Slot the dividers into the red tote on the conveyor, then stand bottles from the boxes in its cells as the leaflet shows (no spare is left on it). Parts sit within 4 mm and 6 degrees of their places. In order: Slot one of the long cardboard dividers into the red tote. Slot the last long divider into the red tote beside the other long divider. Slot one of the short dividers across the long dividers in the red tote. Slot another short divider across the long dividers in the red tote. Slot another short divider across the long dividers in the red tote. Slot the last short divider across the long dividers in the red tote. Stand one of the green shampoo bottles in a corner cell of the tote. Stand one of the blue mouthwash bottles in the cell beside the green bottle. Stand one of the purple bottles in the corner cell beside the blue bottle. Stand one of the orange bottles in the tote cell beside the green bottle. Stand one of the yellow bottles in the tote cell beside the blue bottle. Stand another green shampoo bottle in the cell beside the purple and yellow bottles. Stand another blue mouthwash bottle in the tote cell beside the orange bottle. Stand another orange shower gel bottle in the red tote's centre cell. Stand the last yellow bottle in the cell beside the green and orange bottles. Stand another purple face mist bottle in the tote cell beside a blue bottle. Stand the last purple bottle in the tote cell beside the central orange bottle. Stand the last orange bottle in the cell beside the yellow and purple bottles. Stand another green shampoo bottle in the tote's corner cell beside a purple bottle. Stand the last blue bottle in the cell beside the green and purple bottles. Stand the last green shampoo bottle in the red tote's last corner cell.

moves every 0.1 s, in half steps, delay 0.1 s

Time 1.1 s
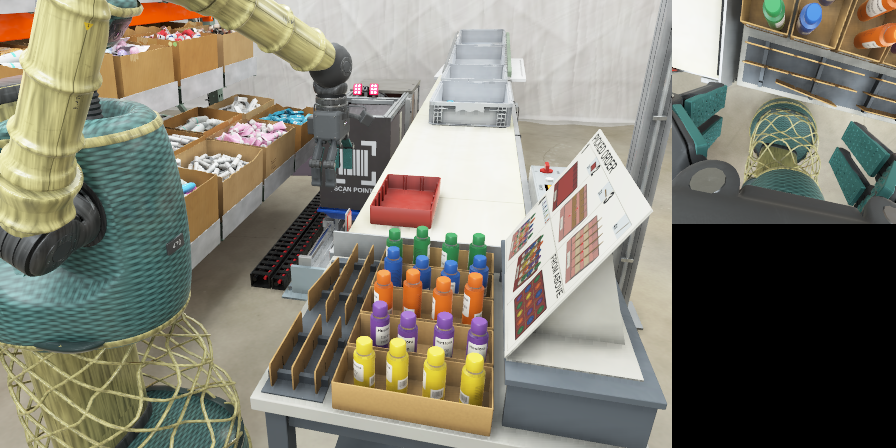C524 R497596517500600500470500405112e426488434

hold
B500500498
B500500493
B500500485
B500500478
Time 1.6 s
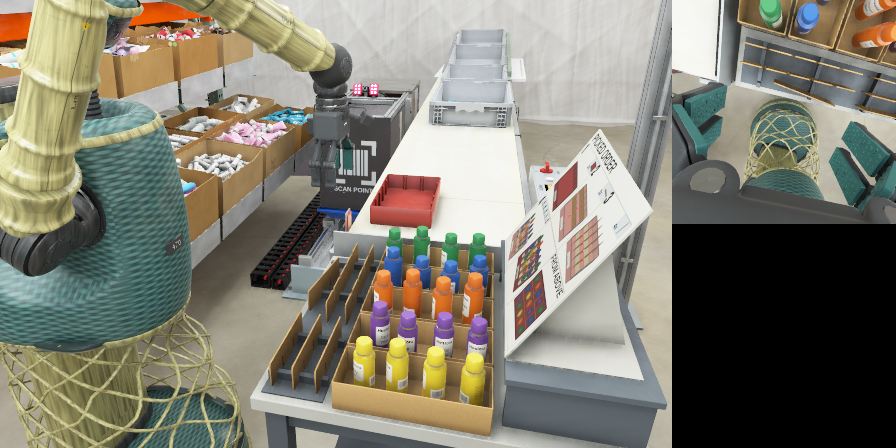C524 R497596516500600499469499405112e425488434

B500500471
B500500464
R499500499 B500500457
B500500451
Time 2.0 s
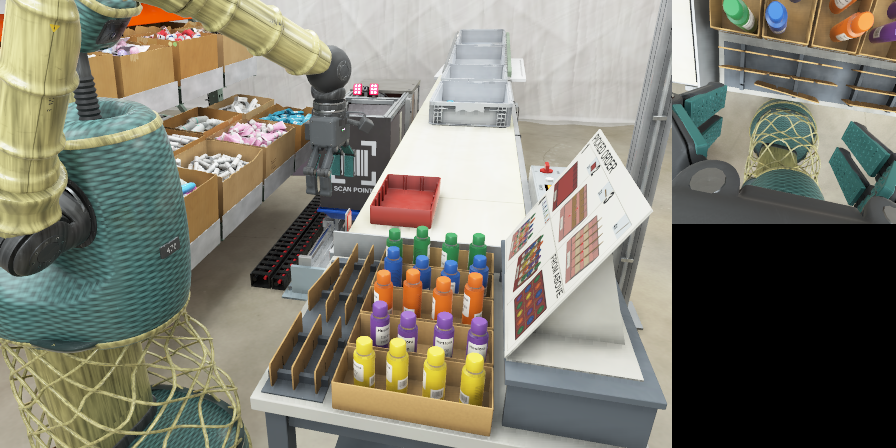C524 R496596503500600500460499408112e418488429

B500500445
B500500439
R499498499 B500500435
B500500431
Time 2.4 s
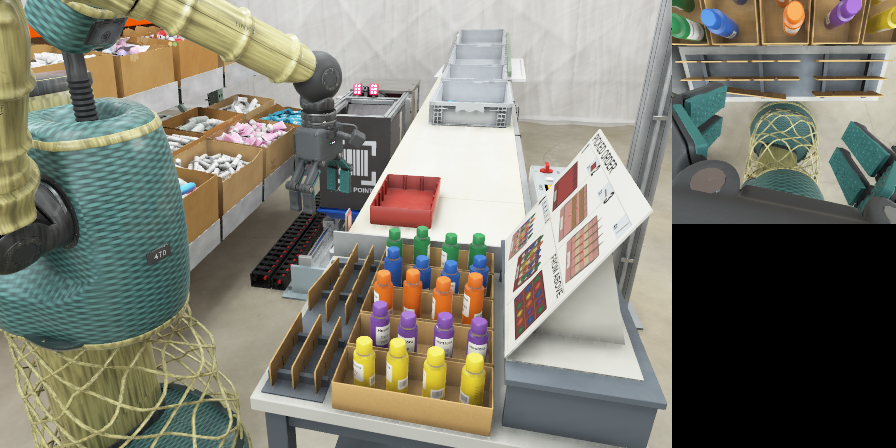C524 R491596480500600500445499417112e402488421

R500500500 B500500426
B500500422
R500500500 B500500420
B500500418
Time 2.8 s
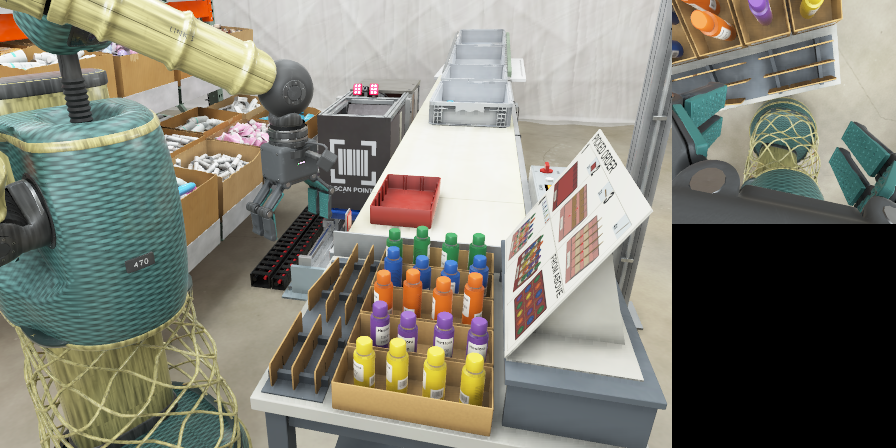C524 R478596452499600500427500431112e379488415

B500500416
B500500416
B500500415
B500500416
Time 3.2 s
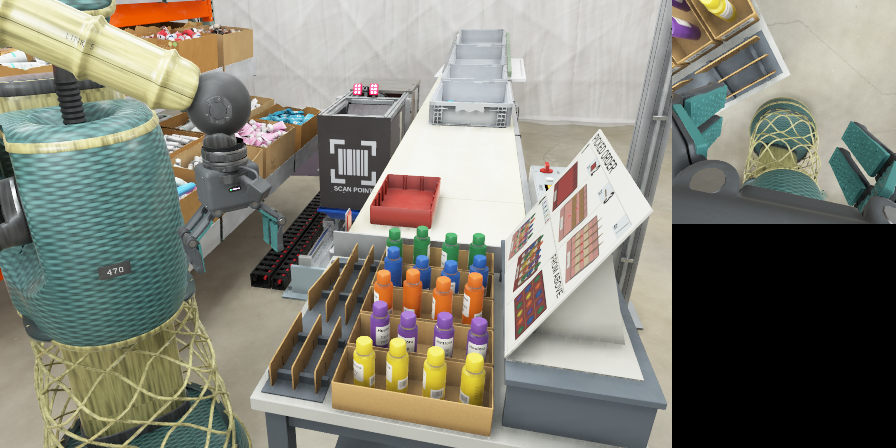C524 R457596426500600500413500452112e352488414

B500500417
B500500420
B500500422
B500500424
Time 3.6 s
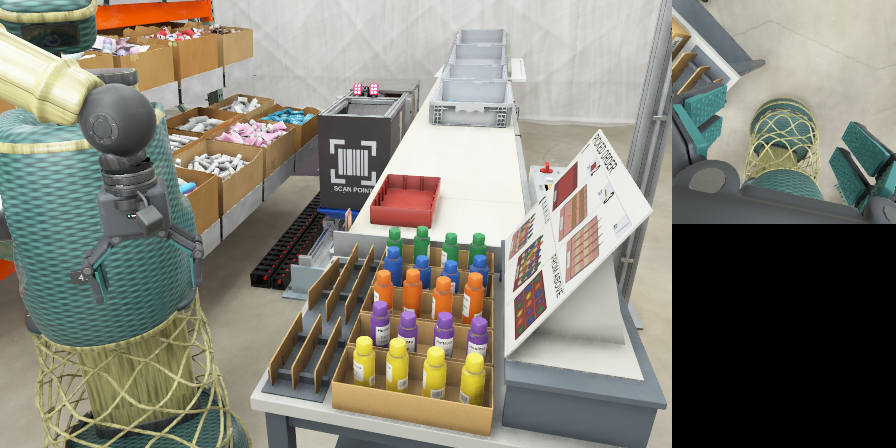C524 R435596407500600500404500472112e326488420

B500500428
B500500432
B500500437
B500500443
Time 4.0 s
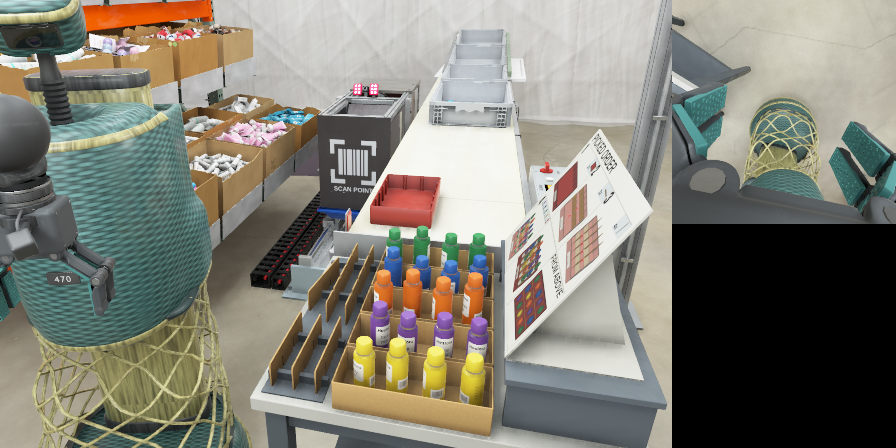C524 R405596393500600500400500496112e305488431

B500500449
B500500455
R503500500 B500500461
B500500468
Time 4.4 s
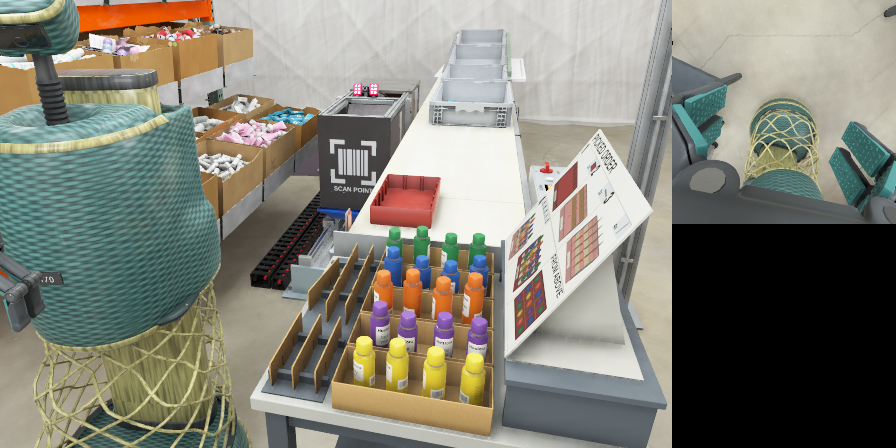C524 R386596389500600500401500511112e291488441

B500500474
B500500482
R503500500 B500500490
B498500496
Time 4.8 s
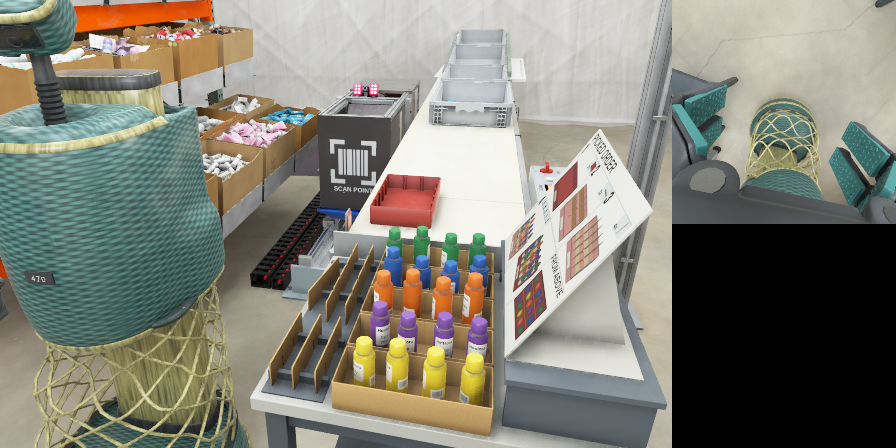C524 R377596387500600500402500518112e285488447

B491500500
R500498503 B478500502
B465500502
B454500503
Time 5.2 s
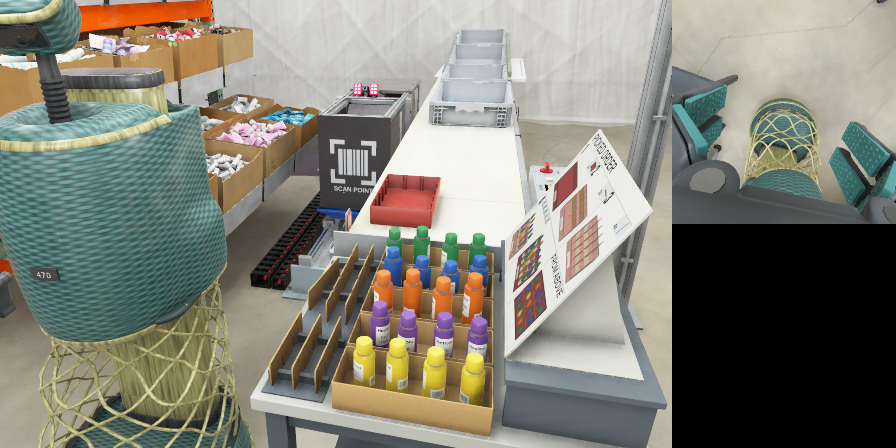C524 R378596393500600501402500518112e286488452

B445500503
B440500503
B440500503
B442500504
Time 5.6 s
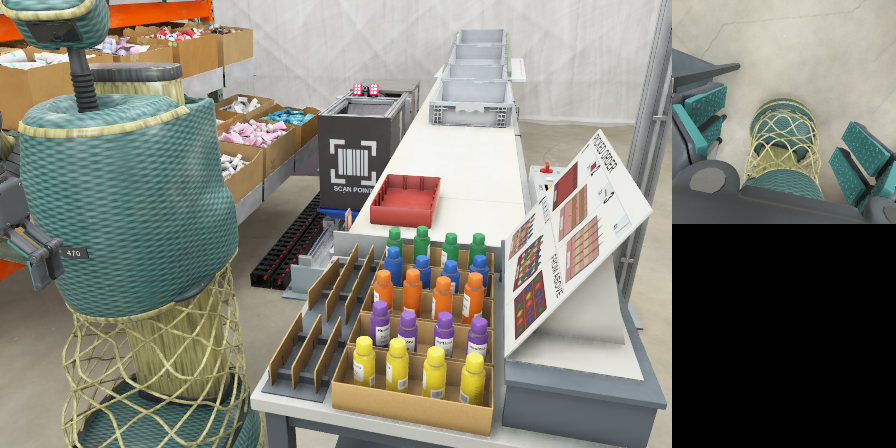C524 R383596418500600500401500517112e291488474

B448500503
B457500502
B470500502
B484500501
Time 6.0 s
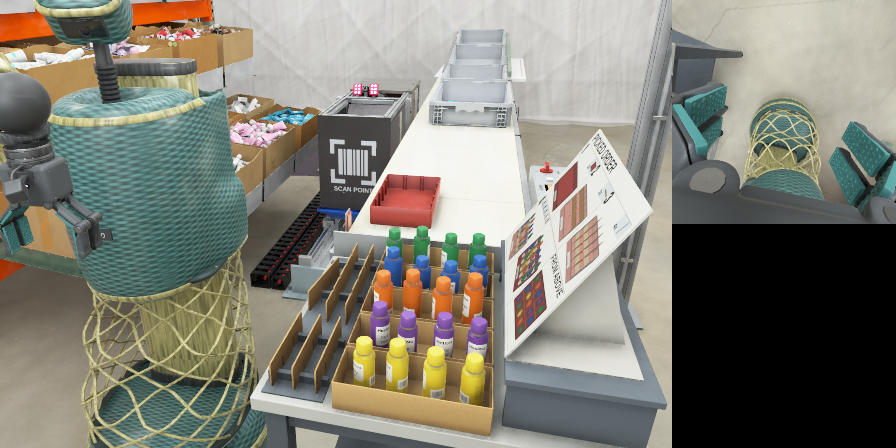C524 R388595438499600500401499516112e295488495

hold
B498500500
hold
B498500500
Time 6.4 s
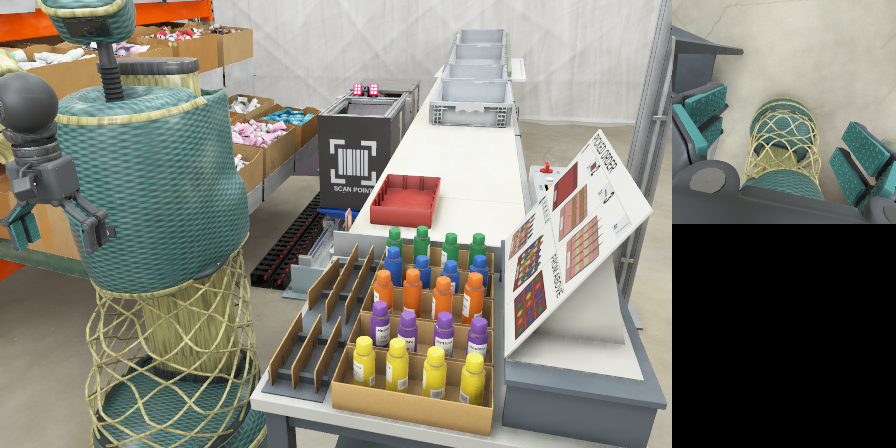C524 R388596441500600500401500516112e296488499

B496500500
B495500500
B495500500
B494500500
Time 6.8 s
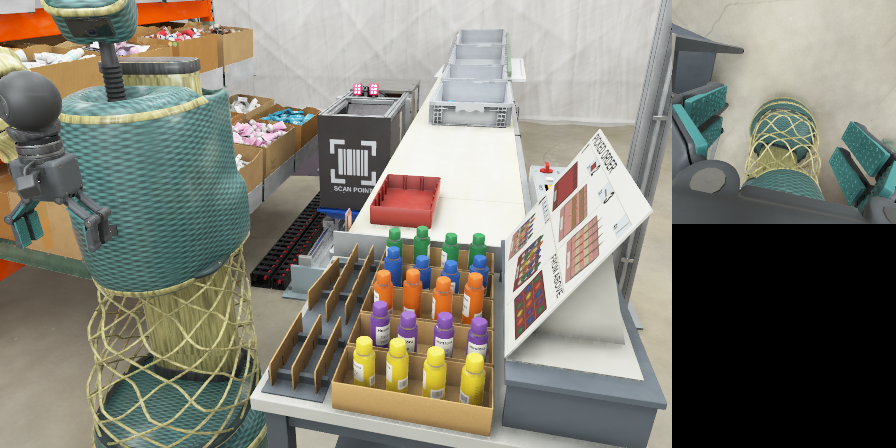C524 R389596443500600500401500516112e296488501

B493500500
B492500500
B491500501
B490500501
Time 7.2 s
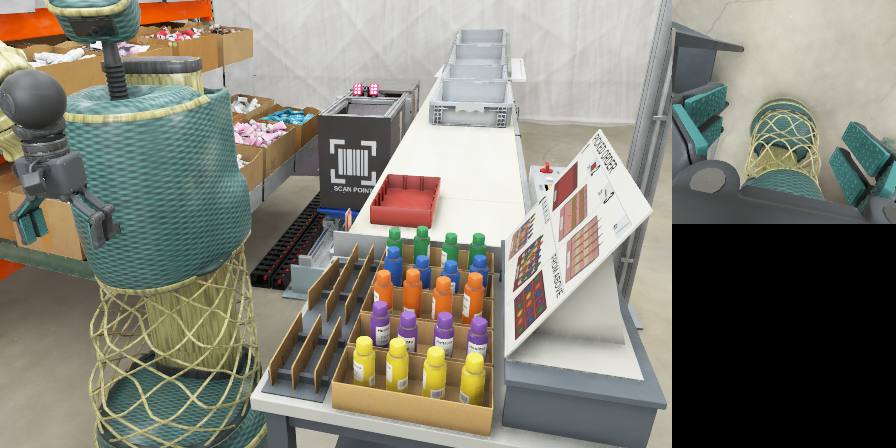C524 R389596446500600500401500516112e297488504

B490500501
B490500500
B489500500
B489500501
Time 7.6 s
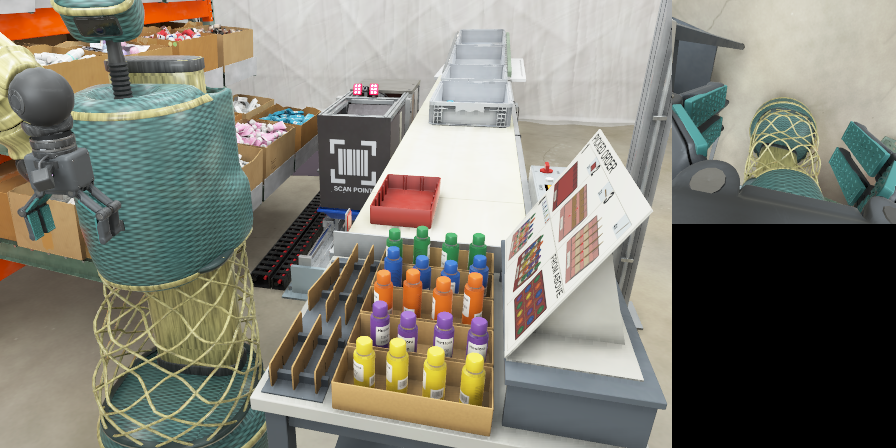C524 R390596449500600500401500516112e298488508

B489500501
B489500501
B489500500
B490500500
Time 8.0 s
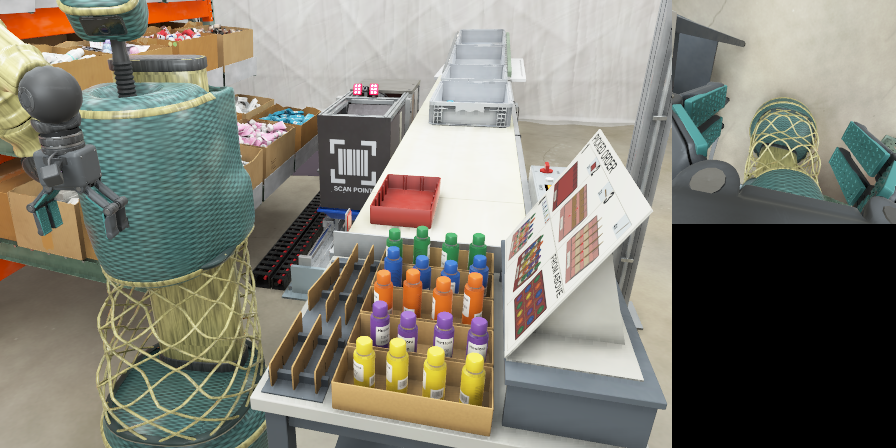C524 R391596455500600500401500515112e298488512

B490500500
B490500501
B491500501
B492500500
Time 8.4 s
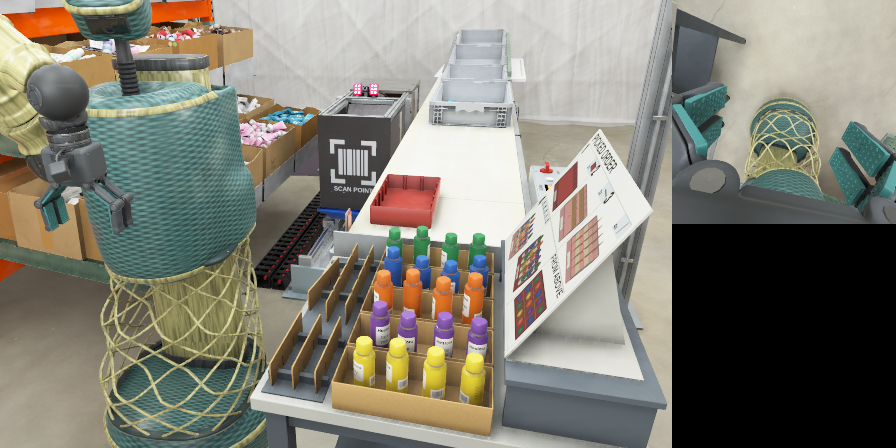C524 R392596459500600500401500515112e299488517

B493500500
B493500500
B494500501
B495500501
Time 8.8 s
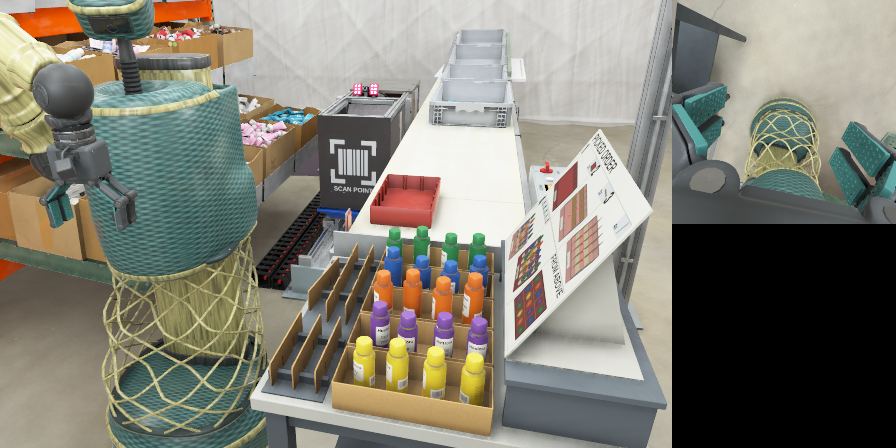C524 R393596462500600500401500515112e300488520

B496500500
B497500500
hold
hold
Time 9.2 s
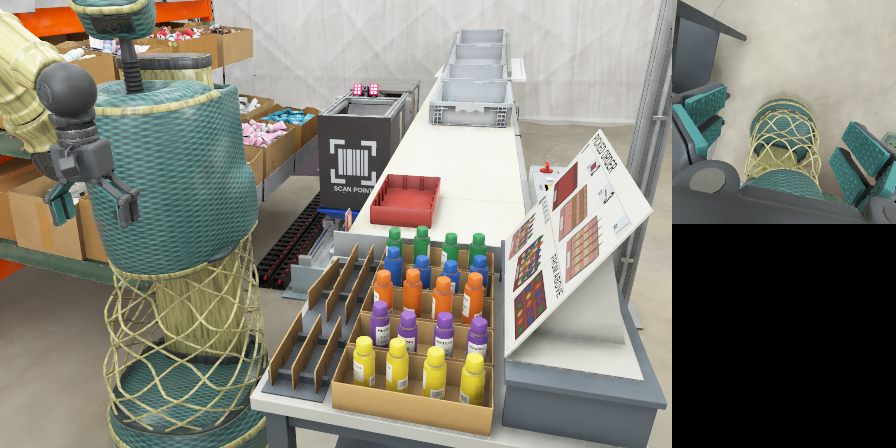C524 R393596464500600500401500515112e300488521

hold
B499500500
hold
B499500500
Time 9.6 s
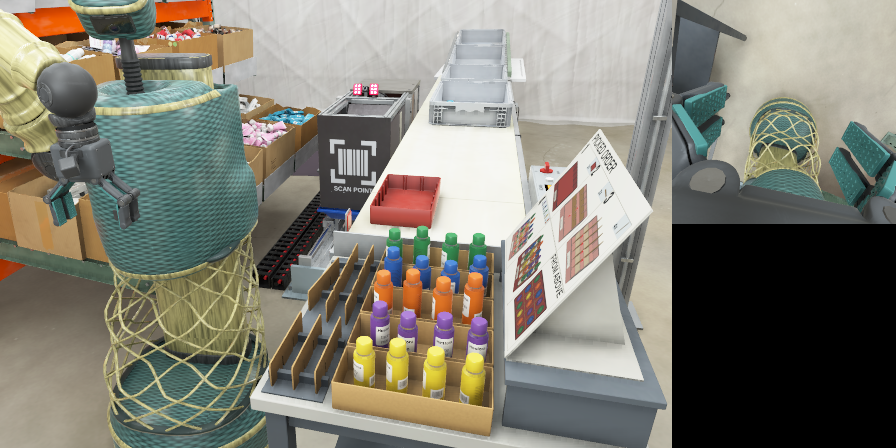C524 R393596464500600500401500515112e300488522

B498500500
hold
B498500500
B497500500
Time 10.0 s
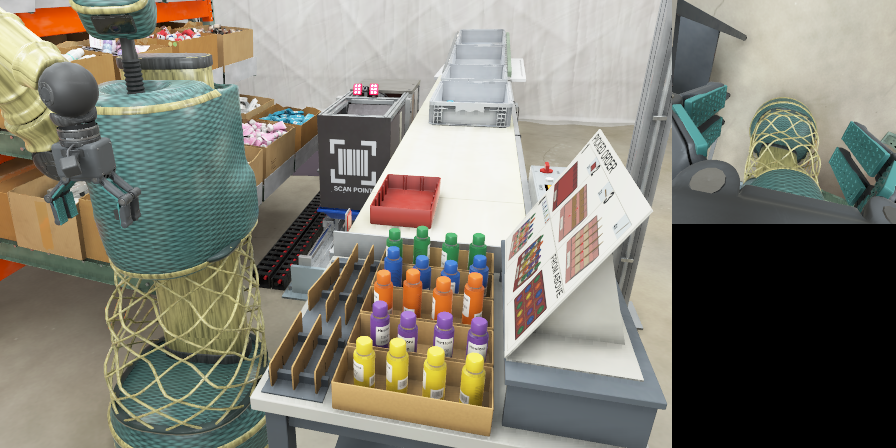C524 R393596465500600500401500515112e300488522

B497500500
B497500500
B497500500
B496500500
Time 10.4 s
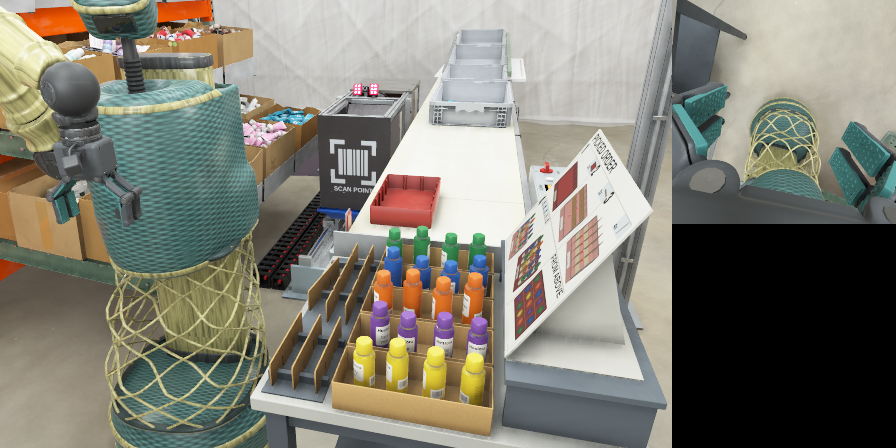C524 R393596466500600500401500515112e300488524

B496500500
B496500500
B495500500
B495500501
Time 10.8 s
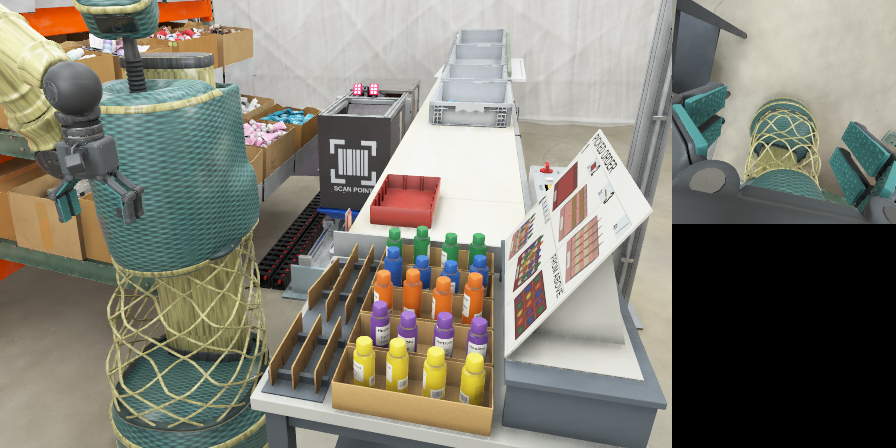C524 R394596468500600500401500515112e301488525

B495500501
B495500500
B495500500
B495500500
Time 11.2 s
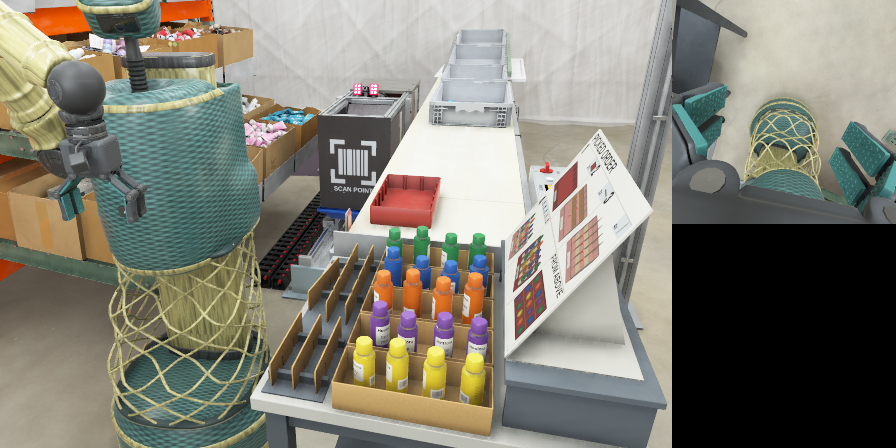C524 R394596470500600500401499515112e301488527

B494500500
B494500500
B495500501
B495500501
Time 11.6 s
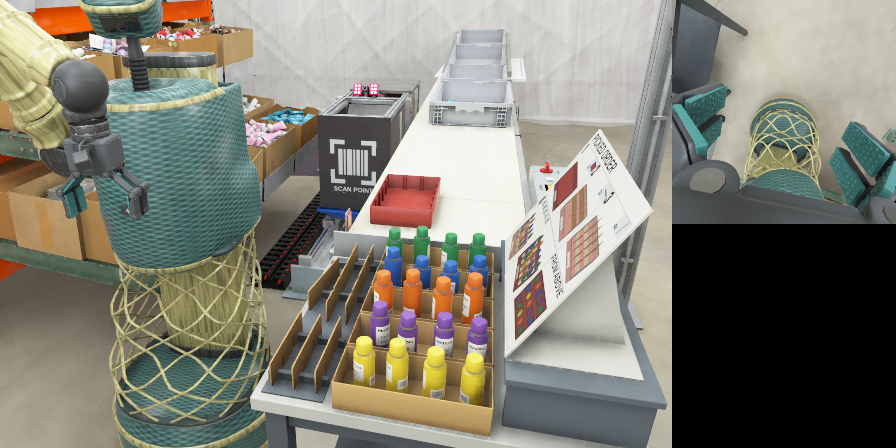C524 R395596472500600500401500515112e302488530

B494500500
B501500500
hold
hold
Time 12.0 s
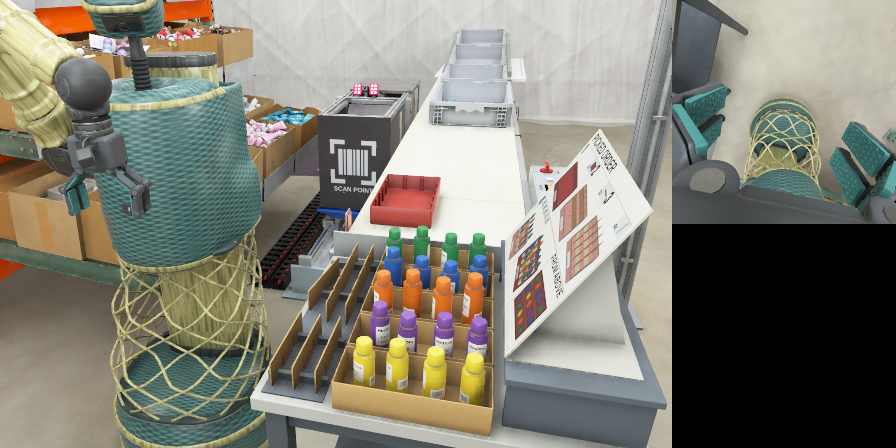C524 R395595473500600500401500515112e302488531

hold
hold
hold
hold
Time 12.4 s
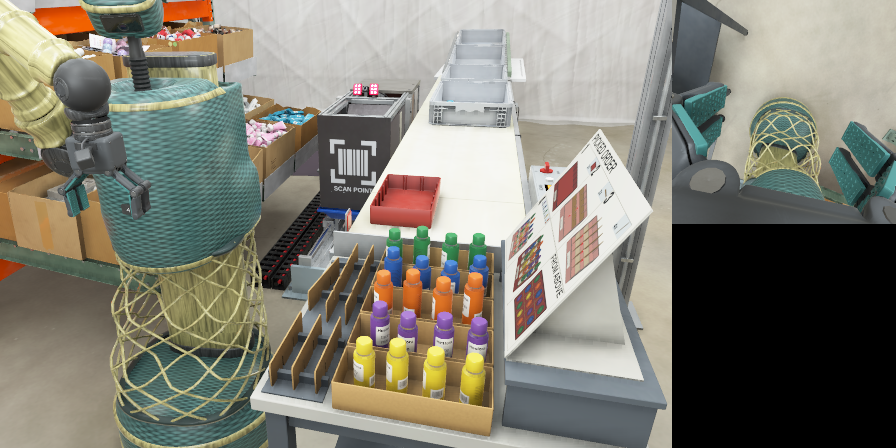C524 R395596473500600500401500515112e302488530

hold
hold
hold
hold
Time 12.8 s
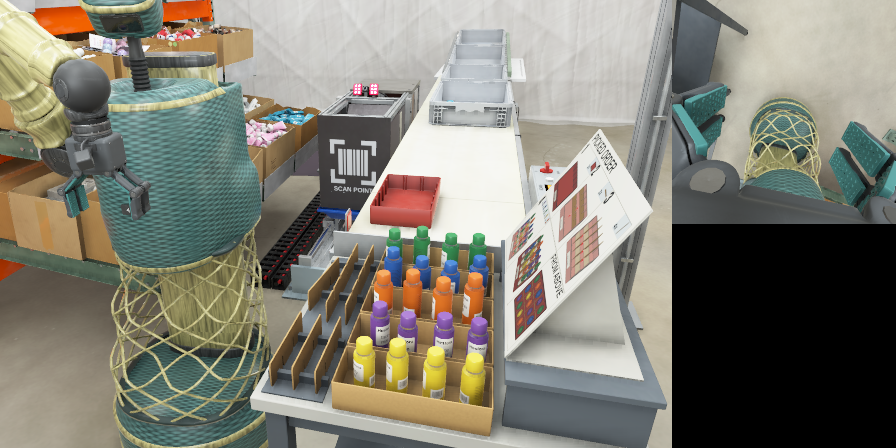C524 R395596473500600500401500515112e302488530

hold
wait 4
B501500500
B504500500
B505500500
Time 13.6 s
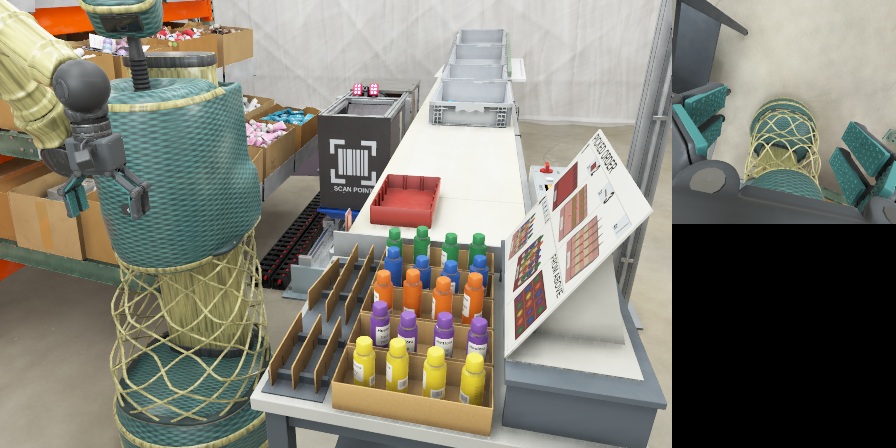C524 R395596473500600500401500515112e302488530

B505500500
B500500500
R501492501e500492500
R501478504e500480500
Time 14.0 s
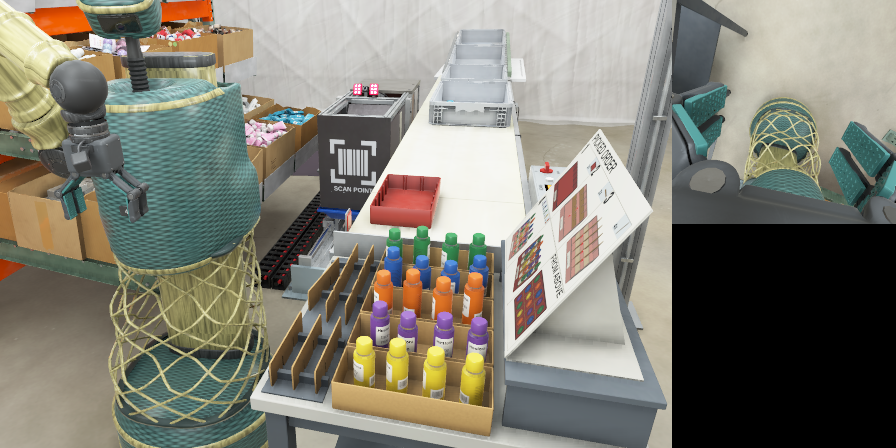C524 R395596471500600500401500515112e302488529

R500466500e500464500
R500456497e500456500
R500444500e499452504
R501446501e499454504
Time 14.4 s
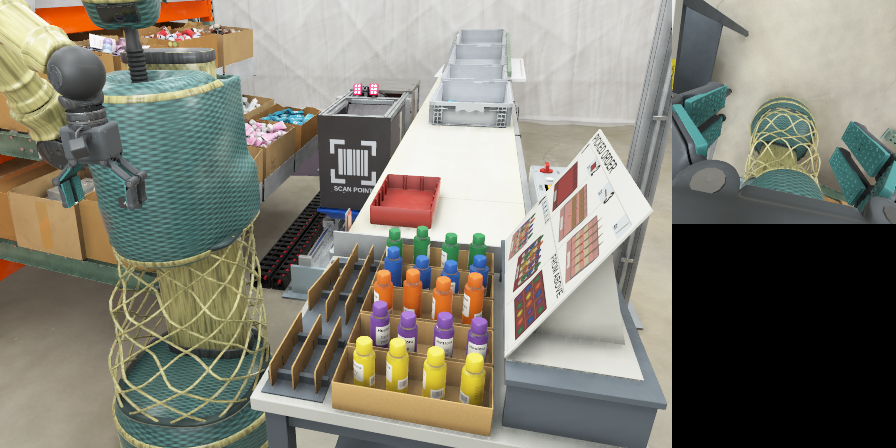C524 R395589471500600500401500515112e302482529

R500454500e500456503
R500460500e500458500
R500458500e500458500
R500458500e500458500
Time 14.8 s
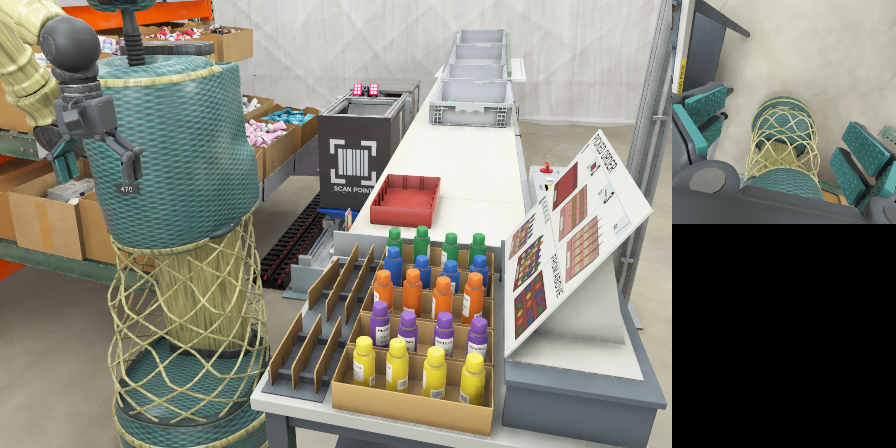C524 R395578471500600500401500515112e301472530

R500460500e500460500
R501462501e500460500
R501464501e500460497
R500474500e503464494
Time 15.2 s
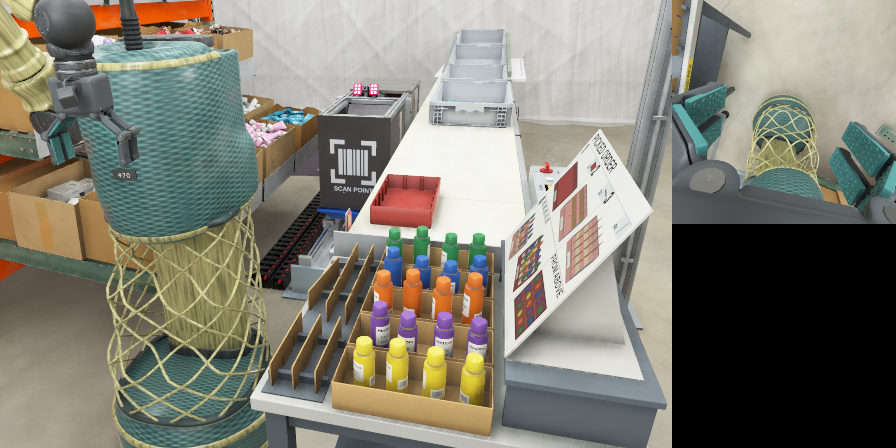C524 R395569472500600500401500515112e301463530

R500488500e501480496
hold
hold
hold
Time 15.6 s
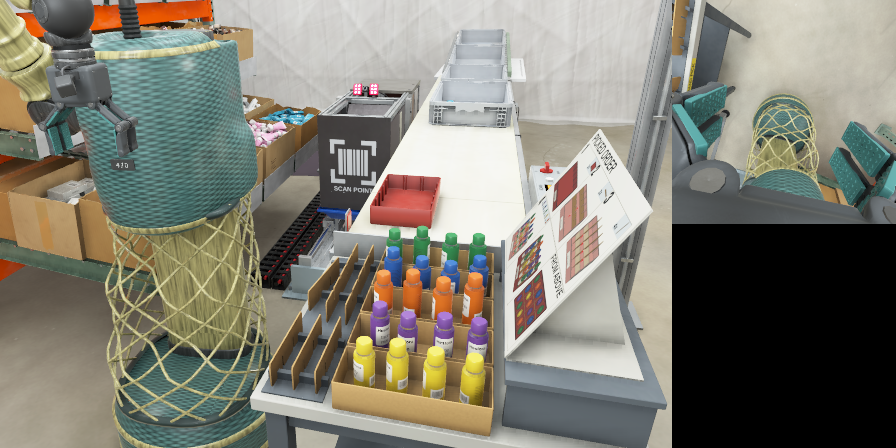C524 R395566472499600500401499515112e302458529

hold
hold
B507500497
B520500492
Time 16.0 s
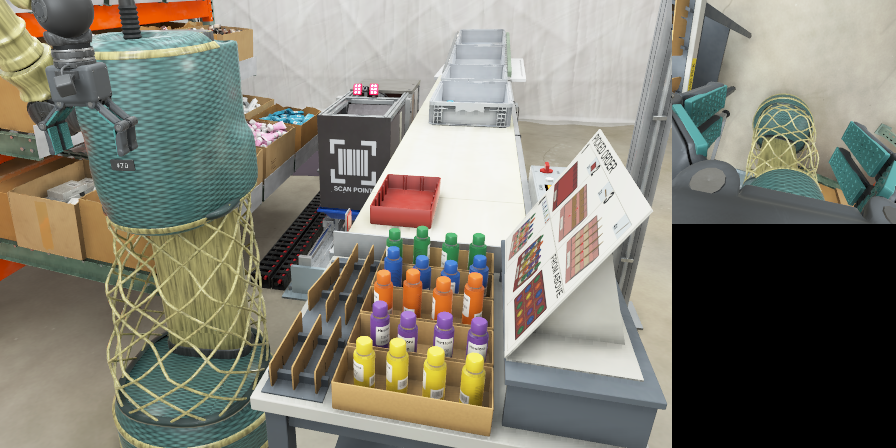C524 R395566471500600500401499515112e302458529

B535500487
B547499483
B553499480
B555499481
